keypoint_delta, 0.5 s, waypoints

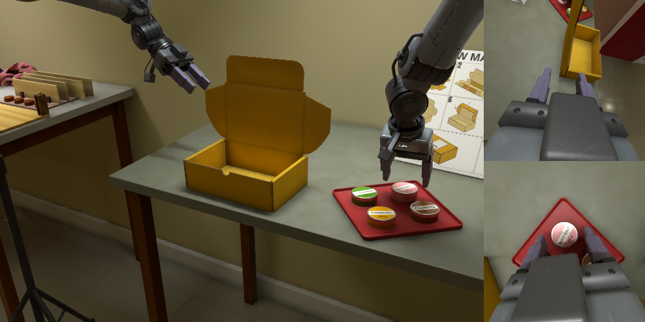R 331 476 952, 17 94 29, 87 0 -49, 72. L -132 329 1238, 64 57 -51, -57 -9 -82, 48. Base. Camera 532, -2 41 91, 100 5 0

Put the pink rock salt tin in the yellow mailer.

R499529499511500494491499509 L500500500 B500500500
